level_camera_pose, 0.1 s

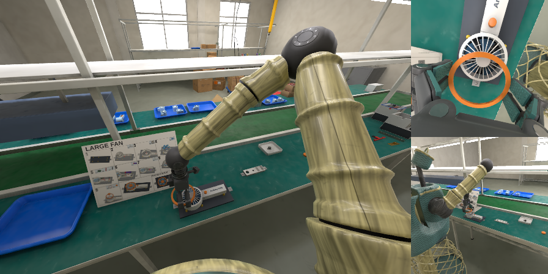R -103 583 361, 0 100 0, 25 0 -97, 107. Head -10 36. Camera 659, 0 58 81, 100 0 0
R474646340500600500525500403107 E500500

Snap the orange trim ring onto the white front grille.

R482648343500600500530500405098 E501500
